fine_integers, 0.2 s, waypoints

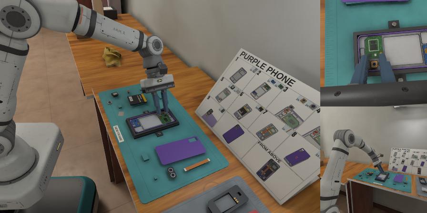R 604 88 33, 20 -51 -84, -93 -37 0, 19. Base. Camera 529 -441 513, 9 75 -66, 100 -7 6
60431,8829,3305,22648,-15369,6742,1900,0,0,0

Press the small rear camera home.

60378,8829,2971,22650,-15368,6744,1900,-2,0,0
